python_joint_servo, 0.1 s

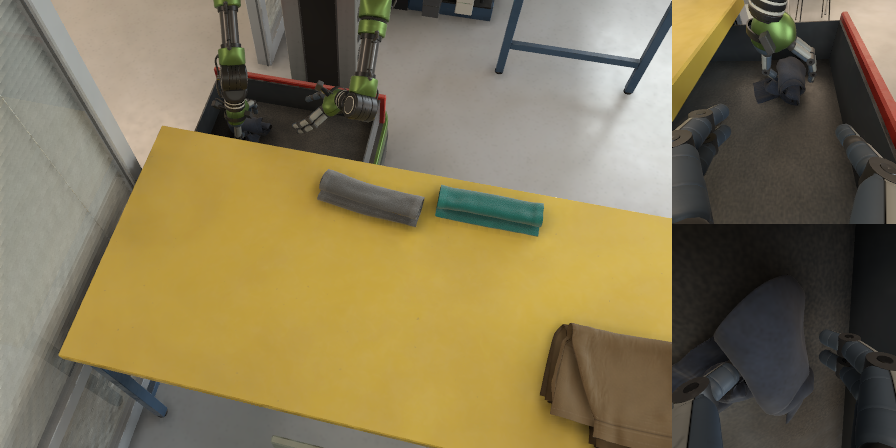R joints -17 -8 61 -12 -36 -150, 294 -151 675, -35 3 -93, -93 7 36, 61, tips 0 -34 145, 12 44 147, -12 44 147. L joints 2 -5 62 39 -102 -34, 300 47 788, 9 -82 -57, -99 -1 -14, 109, tips 0 64 146, 12 -63 146, -12 -63 146. Torso joints 779. Base. Camera 1441 471 2328, -45 -14 -88, -23 97 -3
right.servo_j([-0.292, -0.135, 1.062, -0.203, -0.623, -2.624])
right.gripper.move(0.061)
right.move_thumb(0.000, -0.034, 0.145)
right.move_index(0.012, 0.044, 0.147)
right.move_middle(-0.012, 0.044, 0.147)
left.servo_j([0.033, -0.085, 1.075, 0.673, -1.777, -0.598])
left.gripper.move(0.109)
left.move_thumb(0.000, 0.064, 0.146)
left.move_index(0.012, -0.063, 0.146)
left.move_middle(-0.012, -0.063, 0.146)
torso.move(0.779)
base.move(0.000, 0.000, 0.000)

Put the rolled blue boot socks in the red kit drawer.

right.servo_j([-0.312, -0.173, 1.093, -0.297, -0.548, -2.525])
right.gripper.move(0.097)
right.move_thumb(0.000, -0.066, 0.142)
right.move_index(0.012, 0.049, 0.146)
right.move_middle(-0.012, 0.048, 0.146)
left.servo_j([0.032, -0.085, 1.078, 0.674, -1.779, -0.595])
left.gripper.move(0.110)
left.move_index(0.012, -0.063, 0.147)
left.move_middle(-0.012, -0.063, 0.147)
